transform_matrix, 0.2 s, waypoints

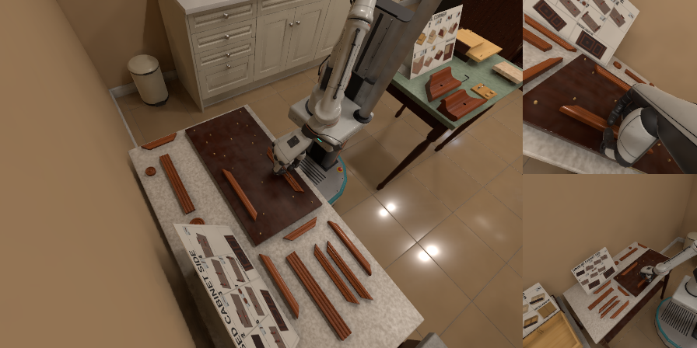R 453 151 33, 3 1 -100, 97 -23 2, 0, tips 24 49 155, 26 76 157, 9 64 89, -14 61 80, -31 59 73. Base. Camera 907 449 873, -38 -35 -86, -76 64 7
matrix: 0.227 0.974 0.026 0.453 0.974 -0.227 0.010 0.151 0.015 0.023 -1.000 0.033; gripper: 0.000; thumb: 0.024 0.049 0.155; index: 0.026 0.076 0.157; middle: 0.009 0.064 0.089; ring: -0.014 0.061 0.080; little: -0.031 0.059 0.073
base: 0.000 0.000 0.000

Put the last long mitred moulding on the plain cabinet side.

matrix: 0.227 0.974 0.026 0.452 0.974 -0.227 0.009 0.152 0.015 0.023 -1.000 0.030; thumb: 0.026 0.059 0.151; index: 0.028 0.067 0.151; middle: 0.009 0.063 0.090; little: -0.030 0.059 0.072
